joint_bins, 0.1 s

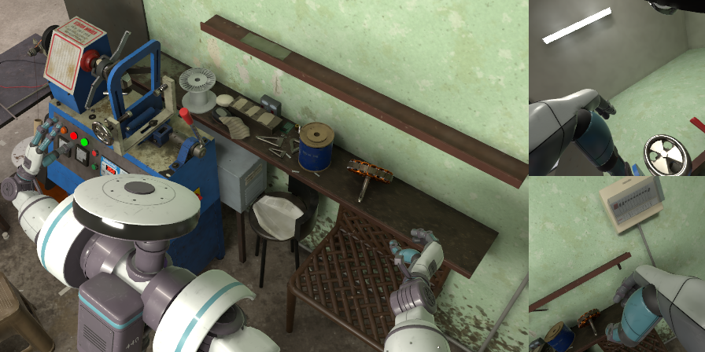R joints 86 99 -79 128 -137 16 -65, 612 -386 328, 44 74 -51, 87 -49 4, 45, tips 22 25 153, 30 91 155, 6 91 154. L joints 25 15 81 85 134 -89 -91, 353 739 230, 97 -14 19, 21 15 -97, 119, tips 22 14 152, 30 -130 154, 5 -130 155. Torso joints 509. Camera -345 -656 1699, 50 40 -77, 61 -79 0

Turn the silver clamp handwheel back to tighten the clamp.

done
